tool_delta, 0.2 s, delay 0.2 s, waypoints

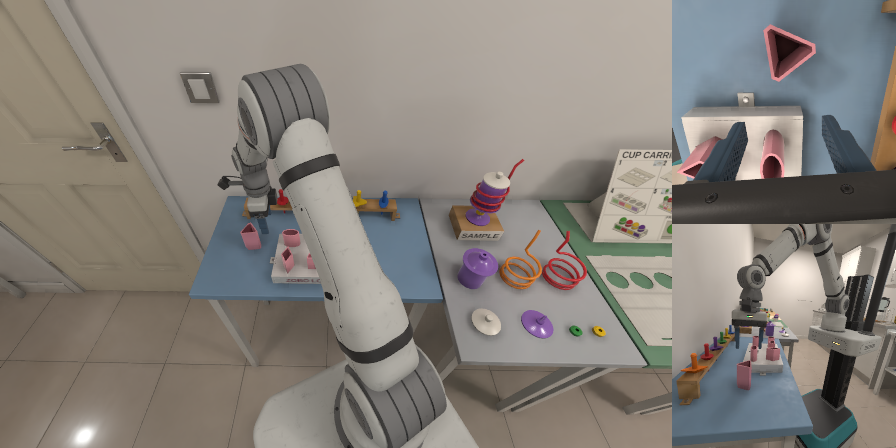R -209 641 600, 0 100 1, -6 -1 100, 66. Base. Head -25 48. Camera 768, 0 74 68, 100 0 0

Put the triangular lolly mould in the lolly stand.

R562517512500500496500 B500500500 E501500
